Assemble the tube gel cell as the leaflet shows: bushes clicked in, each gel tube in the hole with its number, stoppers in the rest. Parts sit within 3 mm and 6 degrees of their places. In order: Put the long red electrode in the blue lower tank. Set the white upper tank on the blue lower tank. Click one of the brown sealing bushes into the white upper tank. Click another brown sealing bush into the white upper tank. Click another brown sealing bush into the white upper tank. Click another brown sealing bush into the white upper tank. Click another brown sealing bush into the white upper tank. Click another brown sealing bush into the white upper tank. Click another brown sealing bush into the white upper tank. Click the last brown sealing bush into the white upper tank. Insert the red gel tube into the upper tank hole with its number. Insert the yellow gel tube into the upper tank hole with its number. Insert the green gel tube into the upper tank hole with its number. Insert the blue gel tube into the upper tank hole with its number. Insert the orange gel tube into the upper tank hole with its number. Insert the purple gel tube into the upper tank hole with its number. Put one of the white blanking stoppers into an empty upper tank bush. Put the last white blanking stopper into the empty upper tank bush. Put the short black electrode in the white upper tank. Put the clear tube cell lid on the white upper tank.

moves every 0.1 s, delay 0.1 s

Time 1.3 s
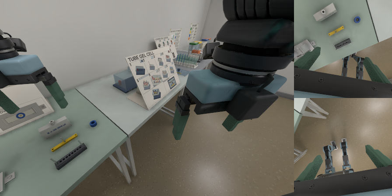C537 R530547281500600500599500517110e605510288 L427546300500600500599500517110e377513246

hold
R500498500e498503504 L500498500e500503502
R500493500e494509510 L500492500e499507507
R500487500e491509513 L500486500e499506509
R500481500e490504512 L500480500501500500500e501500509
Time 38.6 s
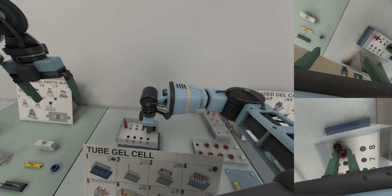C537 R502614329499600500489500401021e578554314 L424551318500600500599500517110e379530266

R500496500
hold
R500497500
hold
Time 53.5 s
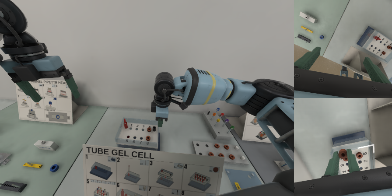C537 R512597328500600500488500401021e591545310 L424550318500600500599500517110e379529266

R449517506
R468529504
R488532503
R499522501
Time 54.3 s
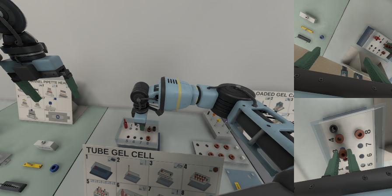C537 R493609330500600500488500401021e570551315 L424550318500600500599500517110e379529266

hold
hold
R501500500
hold
hold
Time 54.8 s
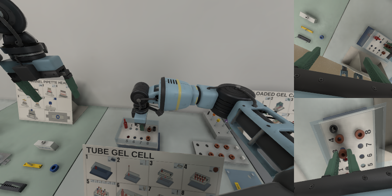C537 R494609330500600500488500401021e570551315 L424550318500600500599500517110e379529266

hold
R500504501
R500509501
R500512501
R500512500
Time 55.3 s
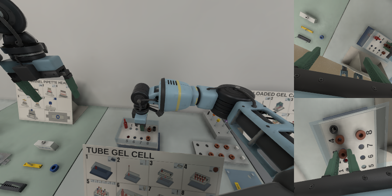C537 R494611330500600500488500401021e570552315 L424550318500600500599500517110e379529266

R500513500
R500513500
R500513501
hold
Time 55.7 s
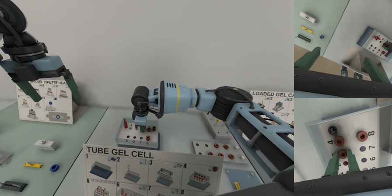C537 R493614331499600500488500401021e569554315 L424550318500600500599500517110e379530266

R500509500
R500504500
R500500500
R500497500
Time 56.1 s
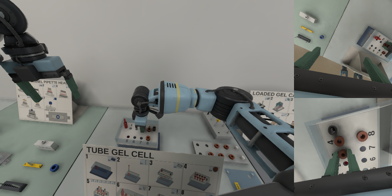C537 R494614330499600500488500401021e570554315 L424551318500600500599500517110e379530266

R500496500
hold
hold
hold
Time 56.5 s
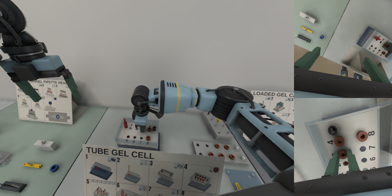C537 R494613330500600500488500401021e570553314 L424550318500600500599500517110e379529266

R500502500
R500504500
hold
hold
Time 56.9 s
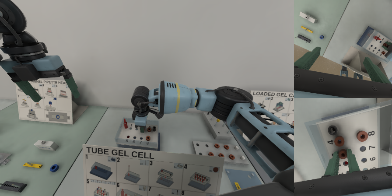C537 R494614330499600500488500401021e570554315 L424550318500600500599500517110e379529266

R500501500500500499511
hold
hold
hold
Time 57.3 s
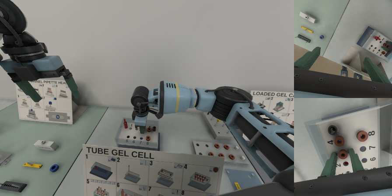C537 R494614330500600500488500401032e570554315 L424550318500600500599500517110e379529266

R500493500
R500479500
R511471497
R530471492500500501500e533482496
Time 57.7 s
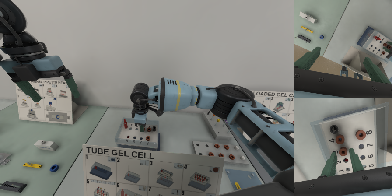C537 R494608330500600500488500401032e570552315 L424550318500600500599500517110e379529266

R549476487
R558480485
R561488483
R562494484
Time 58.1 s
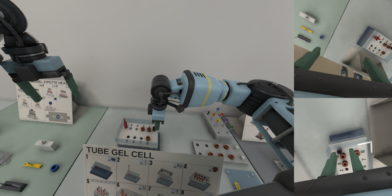C537 R515599325499600501488501401032e588546311 L424551318500600500599500517110e379530266

R564501483
R563508483
R562516484499500500500
R559522485e548507456
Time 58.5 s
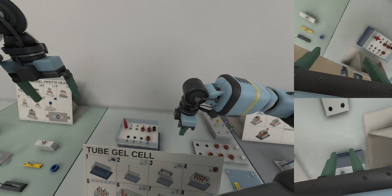C537 R542600318499600501488501401032e614547298 L424551318500600500599500517110e379530266

R557529485e543507453
R553534485e536508453
R551539486
R549542487499500500500
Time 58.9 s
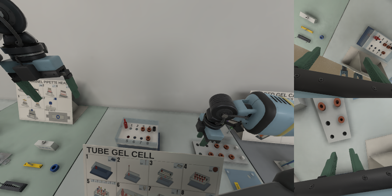C537 R566613312499600501488501401032e633551278 L424551318500600500599500517110e379529266

R541540489
R529535493
R516524496
R506510499
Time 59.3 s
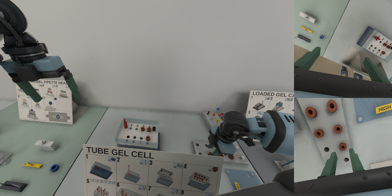C537 R581629308499600500488500401032e641553263 L424551318500600500599500517110e379530266

R501502500
hold
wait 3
R499499500
hold
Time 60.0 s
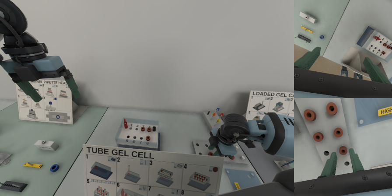C537 R582630308499600500488500401032e641554262 L424551318500600500599500517110e379530266

hold
hold
R500509499
R500517499
R500514499
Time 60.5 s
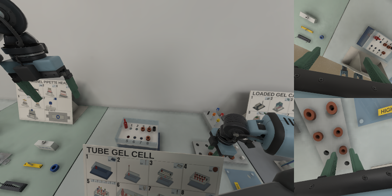C537 R582632308499600500488500401032e641554262 L424551318500600500599500517110e379530266

hold
hold
hold
R500500500500500500468
